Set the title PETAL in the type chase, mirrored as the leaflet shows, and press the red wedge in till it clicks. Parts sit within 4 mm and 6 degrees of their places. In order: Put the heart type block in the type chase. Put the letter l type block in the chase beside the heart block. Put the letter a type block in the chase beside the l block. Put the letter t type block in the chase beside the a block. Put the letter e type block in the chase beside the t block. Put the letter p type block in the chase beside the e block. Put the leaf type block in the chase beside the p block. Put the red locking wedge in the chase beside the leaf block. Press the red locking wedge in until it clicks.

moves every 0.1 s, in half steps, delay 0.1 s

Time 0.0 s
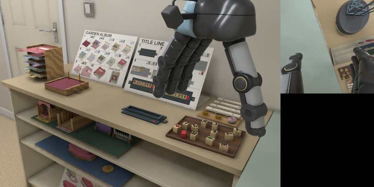C522 R528544348500600500445500583152t500408676i530590678m500590678r470590678e487366353

hold
Ri500503499r500503499
Ri500513494r500513494
Ri500520490r500520490
Ri500528482r500528482
Ri500522485r500522485
Ri500515489r500515489
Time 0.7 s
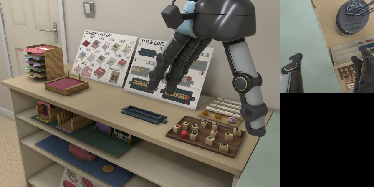C522 R528544348500600500445500583152t500407676i530614666m500590678r470614666e487366353

Ri500507494r500507494
hold
hold
R501502504500502500500t500504500m500497500
R502506511500504500500t500507500m500493500
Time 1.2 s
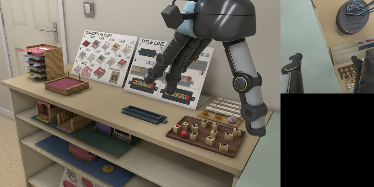C522 R528544348500600500445500583152t500407676i530621661m500590678r470621661e487366353

R502510519500506500500t500510500m500490500
R501514525500506500500t500511500m500490500
R502516531500508500500t500510499m500490499
R505520536500510500500t500508499m500490499
R504522540500512500500t500506499m500489499
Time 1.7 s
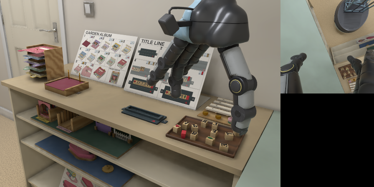C522 R529547355500600500450500587129t500422676i530620661m500575678r470620661e491368357

R503524544500514500500t500506500m500489500
R504526548500514500500t500507500m500489500
R506528550500514500500t500508500m500489500
R507528553500516500500t500508500m500489500
R505530552500516500500t500509500m500489500
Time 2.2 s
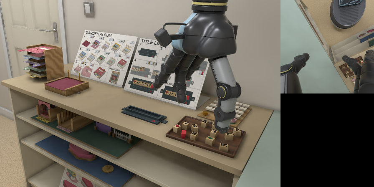C522 R530554367500600500462499593104t500431676i530620661m500558678r470620661e499373367

R505532554500516500500t500509500m500488500
R506532559500516500500t500509500m500488500
R507534561498518500500t500509500m500488500
R505534560498518500500t500509500m500488500
R505534562500518500500t500509500m500488500
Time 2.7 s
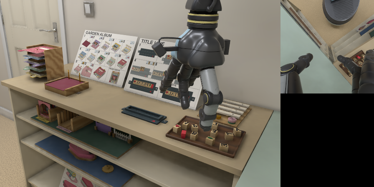C522 R531563382499600500478500598075t500443676i530620661m500541678r470620661e509380382

R505534560500518498500t500509500m500488500
R507536561500518498500t500510500m500495500
R507536565500518500500t500512500m500496500
R506536567500518500500t500512500m500497500
R507536565500518500500t500512500
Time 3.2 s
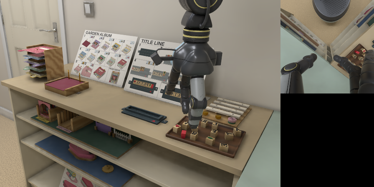C522 R533573399500600500496500600049t500457676i530620661m500529678r470620661e516388398

R507536563500518500500t500512500
R507536563500518500500t500503499m500495499
R507536565500518498500t500510497i500501499m500482495r500501499
R507536565500518498500t500502500i500504496m500500501r500504496
R507536563500518500500t500504500m500499500
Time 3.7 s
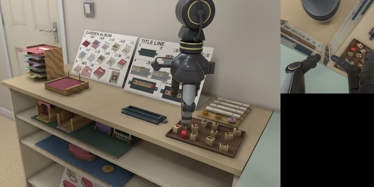C522 R534583416500600500513500599026t500469675i530619662m500518676r470619662e520398414

R505536562500518500500t500501501i500505496m500510502r500505496
R505536562500518498500m500506501
R505534560502518498500i500505496r500505496
R505534560502518500500i500504496r500504496
R508532559500518500500
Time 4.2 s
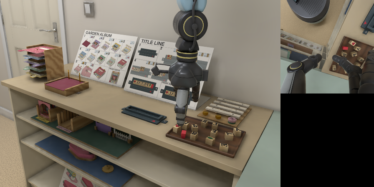C522 R535593433500600500530500595032t500471676i530623659m500527678r470623659e521408429

R506532559500516500500
R506532557500516498500
R505532554500516498500
R505530552500514500500
R504528550500514500500
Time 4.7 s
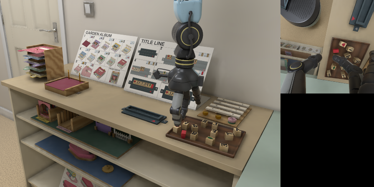C522 R537601448500600500545500589032t500471676i530625656m500527678r470625656e520417444

R504526548500514500500
R505524542500514498500
R504522540500512498500
R503520535500510500500
R503518531502508500500
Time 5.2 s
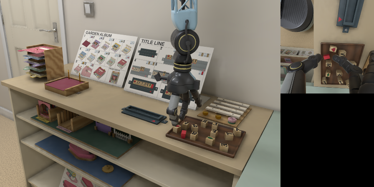C522 R538608460500600499556501583032t500471676i530625656m500527678r470625656e517425455

R503514525502508498500
R504510519500506498500
R501506513500504500500
hold
hold
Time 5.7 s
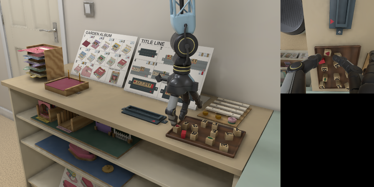C522 R538611466500600500561500580032t500471676i530625656m500527678r470625656e515429460

hold
R506500510500502500500
R540500554500514500500e474514556
R570502593500526500500
R555510577500520500500
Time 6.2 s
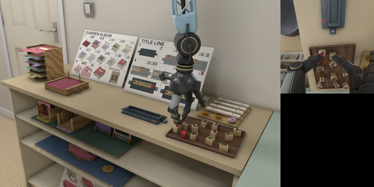C522 R544611473500600500566500575032t500471676i530625656m500527678r470625656e513430464

R520518529
R503520497
R499518494
R500514502
hold
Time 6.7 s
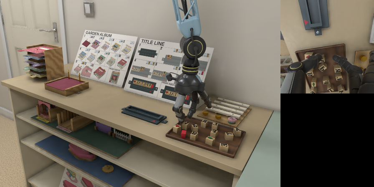C522 R549616479500600500571500571032t500471676i530625656m500527678r470625656e509438473

R503500497
R506500493
R508502493
R507500495
hold
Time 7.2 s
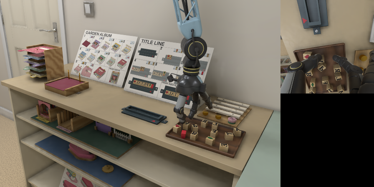C522 R550616479500600500570500571032t500471676i530625656m500527678r470625656e510439472

hold
R498498500
R498494502
R498486502
R493482496
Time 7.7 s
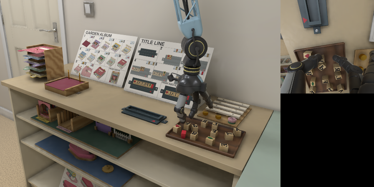C522 R550615479500600500570500571032t500471676i530625656m500527678r470625656e510438472

R469484465
R444492435500498500500
R443496434500484500500
R459500454500472500500
R478502481500480502500
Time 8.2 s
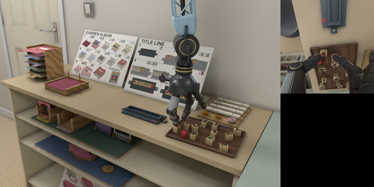C522 R540612467500600500565499576032t500471676i530625656m500527678r470625656e514431463

hold
hold
hold
R500504502500508500500
R500510502500514500500
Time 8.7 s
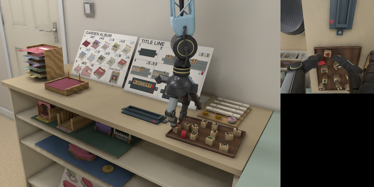C522 R538613466500600500561500580032t500471676i530625656m500527678r470625656e515430461

R500518502
R498522502500504500500
R498520500
R500512500
hold
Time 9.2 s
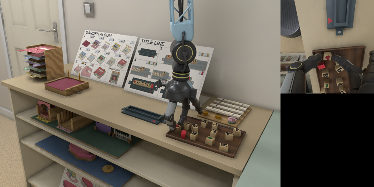C522 R538618466500600500566500576032t500471676i530625656m500527678r470625656e515435461

R500502500
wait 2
R500502500t500501500m500498500
Rt500504500m500495500
R498502500
Rt500504500m500495500
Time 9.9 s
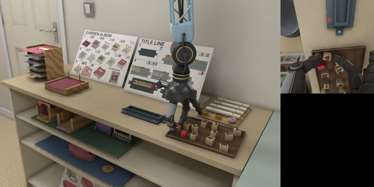C522 R538618466500600500565500576028t500473676i530625656m500524678r470625656e515436461

Rt500504500m500495500
Rt500504500m500499500
R500496500t500504499i500498502m500492497r500498502
R500490500t500509496i500494506m500483493r500494506
R500480500t500514495i500493506m500476490r500493506
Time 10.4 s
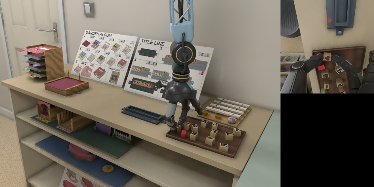C522 R538618466500600500565500576022t500476676i530624657m500522678r470624657e515435461

R497470503t500514495i500493506r500493506
R484464519500498500500t500514495i500492506r500492506
R463464539498496500500i500492506r500492506
R444468560498494500500i500492506r500492506
R431476573500494500500i500492505r500492505
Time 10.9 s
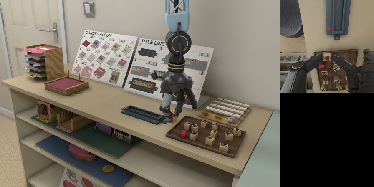C522 R533610472500600500564500577020t500477675i530613667m500520677r470613667e513428465

R423486582500492500500i500492505r500492505
R418494585500492502500
R413502590500492502500i500493504r500493504
R413508590500492500500
R418514585500492500500
